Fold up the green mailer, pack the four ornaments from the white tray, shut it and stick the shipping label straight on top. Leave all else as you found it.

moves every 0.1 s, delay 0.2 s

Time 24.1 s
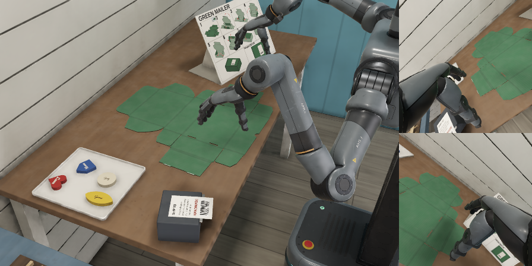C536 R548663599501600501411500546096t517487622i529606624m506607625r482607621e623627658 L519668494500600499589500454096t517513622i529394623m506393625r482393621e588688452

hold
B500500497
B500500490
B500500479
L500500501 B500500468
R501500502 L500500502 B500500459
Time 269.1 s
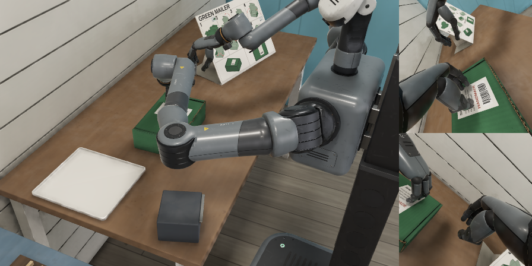C536 R500681602486599505407485534021t517528623i525565624m506565625r486565621e615612613 L479696558492600500481498402031t517477624i526429625m506429624r485429621e487653447

R500499504500500498500 L500507499
hold
hold
hold
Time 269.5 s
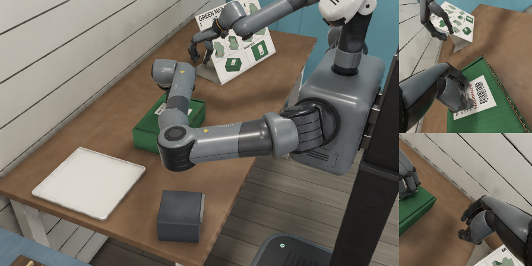C536 R501679610495600501406495533021t517528623i525565624m506565625r486565621e614610612 L479699559492600501481499402031t517477624i526430625m506429624r485429621e487655447

R500501500
hold
R499501500
hold
Lt500500499
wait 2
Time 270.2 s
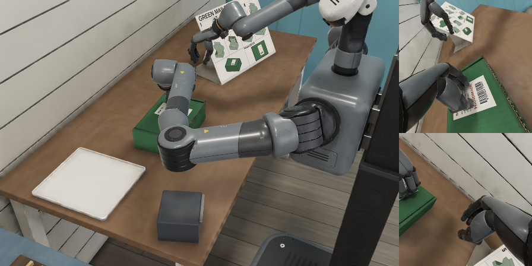C536 R501680610495600502406495534021t517528623i525565624m506565625r486565621e614610612 L479699559492600501481500402031t517477623i526430625m506429624r485429621e487655446

L500499499e499494502
L500492499
L500487500t500500501
L500485500
hold
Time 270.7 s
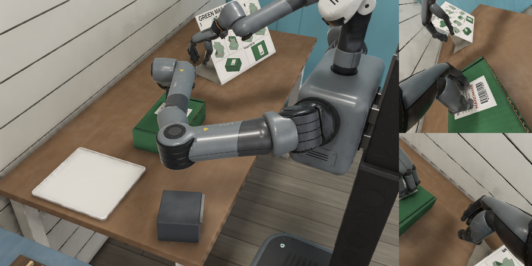C536 R501680610495600502406495534021t517528623i525565624m506565625r486565621e614610612 L479697558493600500481499402031t517477623i526429625m506429624r485429621e487653446

R500500500 L500497500
hold
hold
L510501497500498500500
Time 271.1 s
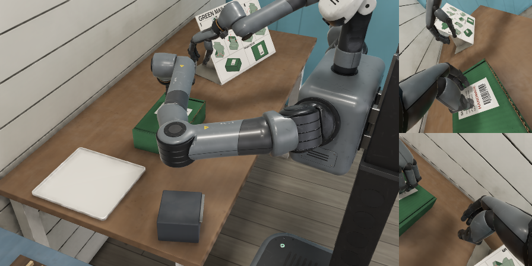C536 R501680610495600502406495534021t517528623i525565624m506565625r486565621e614610612 L479694558492600500481498402031t517477624i526429625m506429624r485429621e487652447

L518502494500496500500
L520504492500496500500
L517506493500497500500
L510509497
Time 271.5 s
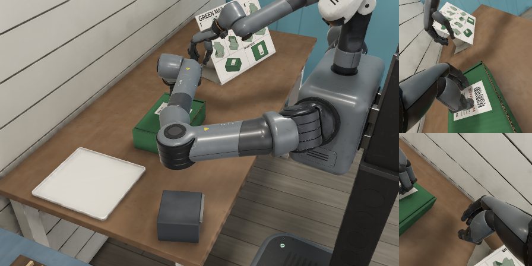C536 R501680610495600502406495534021t517528623i525565624m506565625r486565621e614610612 L484694557492600499485498401031t517477624i526429625m506429624r485429621e487652445

L503512499
L501512500
L500511500
L500508499
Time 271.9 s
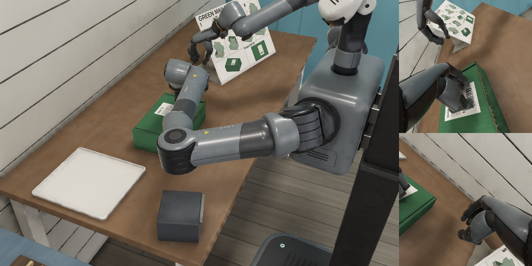C536 R501680610495600502406495534021t517528623i525565624m506565625r486565621e614610612 L487699555492600499487498401031t517477624i526429625m506429624r485429621e487654442

hold
hold
Rt500497500i500503500m500503500r500503500 L500491499t500503499i500496500m500498500r500498500
Rt500492500i501509500m500509500r499509500 L498475497499498499500t500509499i501489500m500492500r499492500
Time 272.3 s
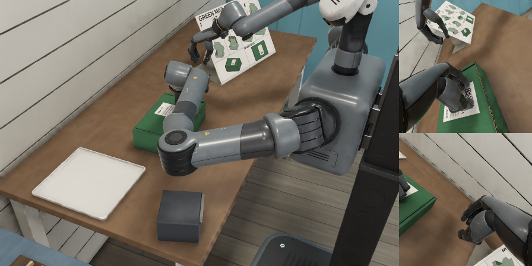C536 R501680610495600502406495534021t517528623i525565624m506565625r486565621e614610612 L487699556492600501487500401031t517477624i526430624m506429624r485429621e487655442

Rt500487500i501514500m500514500r499512500 L492465489500494500500t500514500i501486500m500487500r499487500
Rt500483500i502517500m500517500r499516500 L487467478501489500500t500517500i502484500m500483500r499485500e502479479
Rt500482500i502517500m500518500r498518500 L483477470502485499500t500514500i501488500m500486500r499487500
Rt500486500i501513500m500513500r499514500 L480488466502483499500
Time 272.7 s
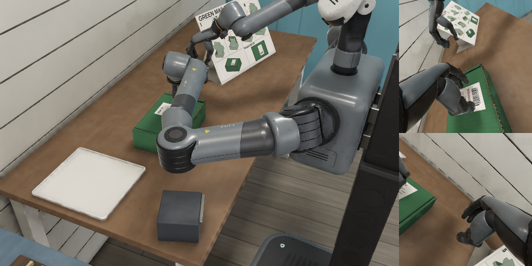C536 R501680610495600501406495534040t517519624i526576625m506576625r485575621e614610612 L485689552493600499493499400051t517487623i527418625m506420625r484419621e487651440

L478494465501483499500
L479495466501483499500
L479494466501482499500r500499500
L479494465501482499500
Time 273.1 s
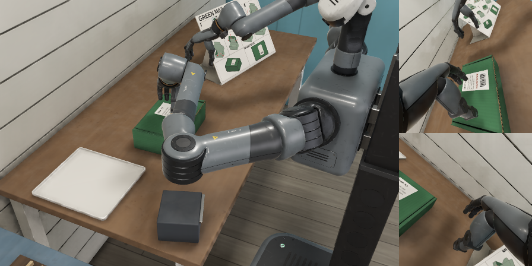C536 R501680610495600502406495534072t516503624i528591625m506591625r483591621e614610612 L476683538494600501519502402073t517498623i528409625m506408625r483409621e491645426

L479495465501483499500
L479495465501483499500
L479494466501482499500
L479494466502482500500
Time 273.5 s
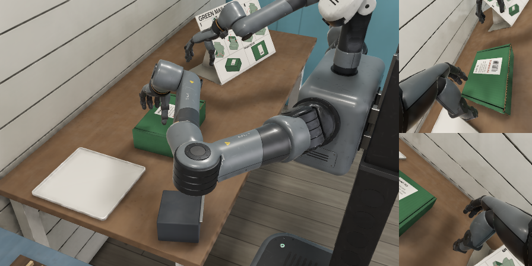C536 R501680610495600501406495534073t516502624i528591625m506591625r483591621e614610612 L467681522495600502544503410073t516498623i528409625m506408625r483409621e498641412

L479495466502483500500
L479495466501483499500
L482495470501485499500
L486496476501488499500
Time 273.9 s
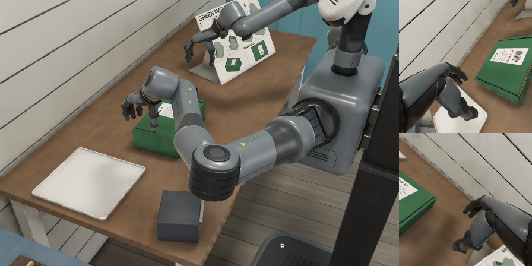C536 R501680610495600501406495534073t516502624i528591625m506591625r483591621e614610612 L458679507495600503567506426073t516498623i528409625m506408625r483409621e506634403

L492497486500493500500
hold
hold
hold
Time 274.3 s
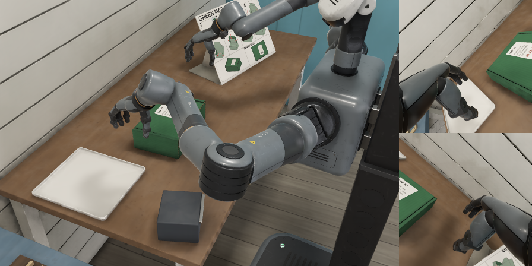C536 R501680610495600502406495534073t516502624i528591625m506591625r483591621e614610612 L453677499496600504577506436073t516498623i528409625m506408625r483409621e512630398

hold
L500500500
R501499500
hold
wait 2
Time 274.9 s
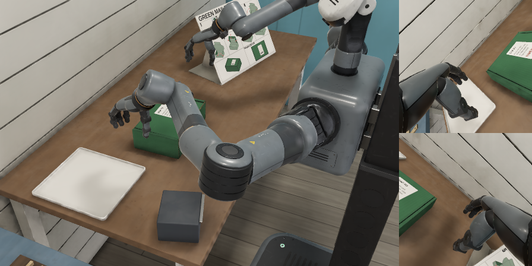C536 R501680610495600502406495534073t516502624i528591625m506591625r483591621e614610612 L453677499495600503577506436073t516498623i528409625m506408625r483409621e512630398

hold
hold
hold
hold
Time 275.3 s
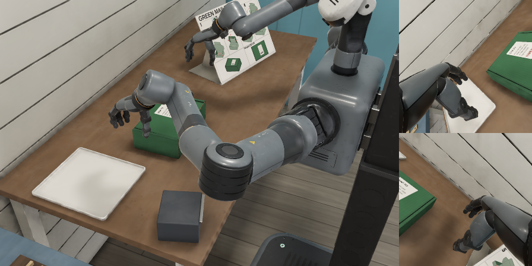C536 R501680610495600502406495534073t516502624i528591625m506591625r483591621e614610612 L453677499495600503577506436073t516498623i528409625m506408625r483409621e512630399

hold
hold
hold
hold
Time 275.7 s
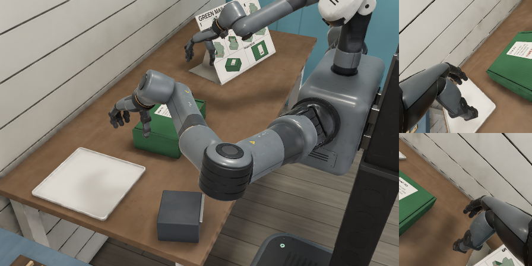C536 R501680610495600502406495534073t516502624i528591625m506591625r483591621e614610612 L453677499495600503577506436073t516498623i528409625m506408625r483409621e512630398

done
